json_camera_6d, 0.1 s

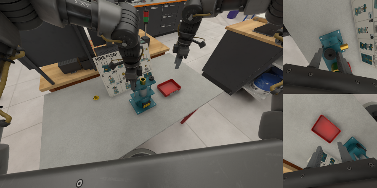R 217 -182 578, 0 61 79, -15 79 -60, 44. L -41 -50 512, 0 61 79, 6 -79 61, 40. Base. Head -6 53. Camera 607, 0 -61 -79
{"right": {"position": [0.217, -0.182, 0.578], "rotation": [0.989, 0.114, -0.092, -0.147, 0.786, -0.600], "gripper": 0.044}, "left": {"position": [-0.041, -0.050, 0.512], "rotation": [-0.998, -0.045, 0.036, 0.058, -0.792, 0.607], "gripper": 0.040}, "base": [0.000, 0.000, 0.000], "head": [-0.112, 0.918]}

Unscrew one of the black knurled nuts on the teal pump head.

{"right": {"position": [0.217, -0.183, 0.578], "rotation": [0.989, 0.114, -0.092, -0.147, 0.786, -0.600], "gripper": 0.044}, "left": {"position": [-0.041, -0.051, 0.511], "rotation": [-0.836, -0.435, 0.335, 0.549, -0.663, 0.509], "gripper": 0.040}, "base": [0.000, 0.000, 0.000], "head": [-0.112, 0.917]}
